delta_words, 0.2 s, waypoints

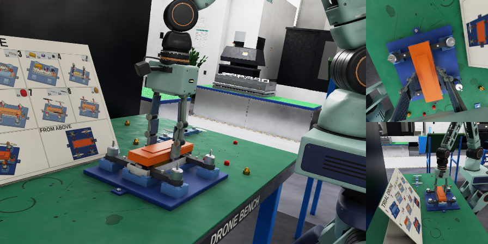R -15 213 727, 0 100 0, -84 0 54, 53. Base. Camera 287, 3 21 98, 99 -13 0

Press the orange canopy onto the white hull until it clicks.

R down 5 away 1 tipaway 0 close 7 B500500500
